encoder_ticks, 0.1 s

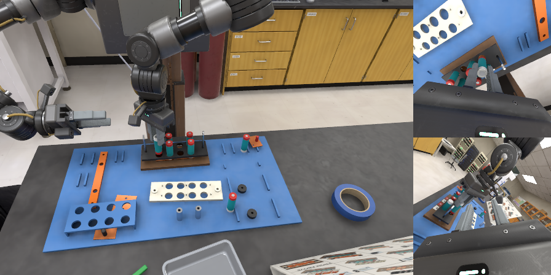R joints 62 62 -92 113 2 39 1, 442 -154 213, 1 100 0, 50 -1 87, 41. L joints 103 -6 -114 103 -62 8 -27, 424 -24 110, 0 0 -100, -71 -70 0, 20. Torso joints 838. Base. Camera 1005 12 662, -71 14 -69, 15 99 5
2752,2754,998,3329,2068,2494,2060,41,3225,1975,752,3217,1337,2133,1737,20,838,0,0,2048

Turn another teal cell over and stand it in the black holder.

2752,2755,998,3328,2068,2495,2060,41,3221,1975,749,3215,1339,2131,1734,1,838,0,0,2048
